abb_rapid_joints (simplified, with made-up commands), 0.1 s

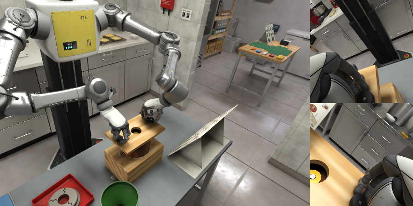R joints 50 45 -72 119 23 -78 79, 598 -101 253, 0 -1 -100, 99 13 0, 30, tips 15 28 134, 26 75 136, 6 74 135, -11 46 60. L joints 73 33 -75 75 117 -90 -105, 601 96 253, 0 1 -100, 93 37 0, 30, tips 15 -28 134, 26 -74 135, 7 -75 135, -11 -46 60. Torso joints 888. Base. Camera 1096 -489 865, -53 64 -56, 72 68 10
T_ROB_R: MoveAbsJ [50.0,44.9,-72.4,119.0,23.4,-77.9,79.4], v10, fine, tool0;
T_ROB_R: g_MoveTo 30.5;
T_ROB_R: Set_thumb [14.8,27.6,133.8];
T_ROB_R: Set_index [26.0,74.7,135.6];
T_ROB_R: Set_middle [6.2,73.8,134.8];
T_ROB_R: Set_ring [-10.6,46.1,60.5];
T_ROB_L: MoveAbsJ [73.1,33.3,-75.4,75.4,116.8,-89.9,-105.2], v10, fine, tool0;
T_ROB_L: g_MoveTo 30.2;
T_ROB_L: Set_thumb [14.9,-28.2,134.0];
T_ROB_L: Set_index [26.4,-74.4,135.1];
T_ROB_L: Set_middle [6.6,-74.8,135.3];
T_ROB_L: Set_ring [-10.7,-46.2,60.1];
Set_torso [888.0];
Set_base [0.0,0.0,0.0];

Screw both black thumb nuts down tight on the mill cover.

T_ROB_R: MoveAbsJ [54.0,52.5,-75.8,117.9,35.3,-53.4,52.4], v400, fine, tool0;
T_ROB_R: g_MoveTo 33.3;
T_ROB_R: Set_thumb [15.1,26.3,133.8];
T_ROB_R: Set_index [26.0,76.0,135.6];
T_ROB_R: Set_middle [6.3,74.9,134.7];
T_ROB_R: Set_ring [-10.6,45.3,60.9];
T_ROB_L: MoveAbsJ [70.1,41.7,-74.7,85.4,117.4,-71.5,-81.6], v400, fine, tool0;
T_ROB_L: g_MoveTo 31.5;
T_ROB_L: Set_thumb [15.1,-26.9,134.0];
T_ROB_L: Set_index [26.0,-75.3,135.2];
T_ROB_L: Set_middle [6.6,-74.9,135.3];
T_ROB_L: Set_ring [-10.7,-46.0,60.4];
Set_base [-0.1,-0.1,0.0];
